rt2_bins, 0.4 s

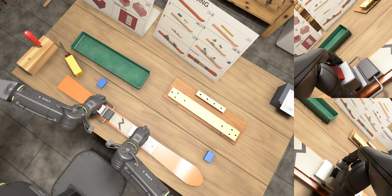R 491 -98 64, -1 0 -100, 100 0 -1, 74, tips 13 -5 104, 17 81 107, 3 83 105, -10 83 102, -23 82 89. L 492 118 67, 0 -1 -100, -100 1 0, 56, tips 13 -5 105, 17 -73 106, 4 -73 106, -10 -75 102, -23 -76 91. Base. Camera 474 -145 972, 20 12 -97, 58 -81 2

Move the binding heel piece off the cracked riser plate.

0 128 128 128 128 128 128 70 128 141 128 128 130 128 128 123 128 128 118 128 128 118 130 128 128 128 128 128 128 174 128 117 128 128 139 128 128 136 128 128 137 128 128 138 129 128 128 128
